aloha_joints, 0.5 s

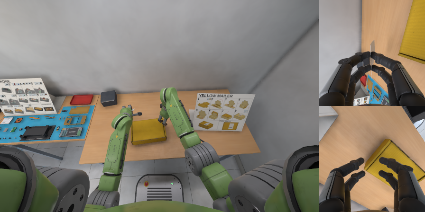R joints -20 -13 71 42 137 124 19, 486 -48 158, 0 0 -100, -75 67 0, 34, tips 19 -25 146, 18 25 147, -18 25 146, -18 -25 147. L joints -5 -35 46 94 7 -71 36, 534 207 187, 71 13 -69, -68 -12 -72, 0, tips 18 2 145, 18 -9 145, -18 -7 146, -18 5 145. Torso joints 810. Base. Head 0 55. Camera 104 0 866, 57 0 -82, 0 -100 0
[-0.087, -0.609, 0.798, 1.638, 0.114, -1.232, 0.635, 0.00, 0.018, 0.002, 0.145, 0.018, -0.009, 0.145, -0.018, -0.007, 0.146, -0.018, 0.005, 0.145, -0.355, -0.228, 1.240, 0.728, 2.389, 2.160, 0.332, 0.27, 0.019, -0.025, 0.146, 0.018, 0.025, 0.147, -0.018, 0.025, 0.146, -0.018, -0.025, 0.147, 0.810, 0.000, 0.000, 0.000, -0.001, 0.960]

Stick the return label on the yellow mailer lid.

[-0.524, -0.717, 0.836, 1.712, -0.084, -1.427, 1.107, 0.00, 0.018, -0.004, 0.143, 0.018, 0.001, 0.141, -0.018, 0.005, 0.140, -0.018, -0.003, 0.143, -0.354, -0.227, 1.240, 0.728, 2.389, 2.159, 0.333, 0.27, 0.019, -0.025, 0.146, 0.018, 0.025, 0.147, -0.018, 0.025, 0.146, -0.018, -0.025, 0.147, 0.810, 0.000, 0.000, 0.000, 0.000, 0.960]
